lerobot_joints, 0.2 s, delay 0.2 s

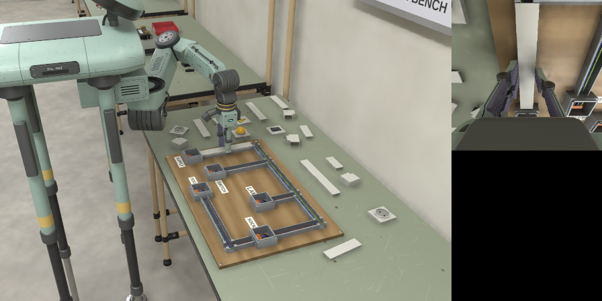R joints -69 107 73 145 -113 -85 -80, 486 -37 43, 0 0 -100, 4 -100 0, 29. Torso joints 611. Base. Camera 50 -1383 876, 26 81 -52, 95 -31 0
{"j1.pos": -69.4, "j2.pos": 106.9, "j3.pos": 73.1, "j4.pos": 145.4, "j5.pos": -113.3, "j6.pos": -85.3, "j7.pos": -79.8, "grip.pos": 24, "t1.pos": 611.1, "forward.pos": 0.0, "left.pos": 0.0, "turn_left.pos": 0.0}

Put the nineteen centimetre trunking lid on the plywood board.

{"j1.pos": -68.7, "j2.pos": 106.3, "j3.pos": 76.0, "j4.pos": 145.8, "j5.pos": -110.8, "j6.pos": -84.3, "j7.pos": -80.3, "grip.pos": 16, "t1.pos": 609.9, "forward.pos": -0.2, "left.pos": -0.2, "turn_left.pos": 0.0}
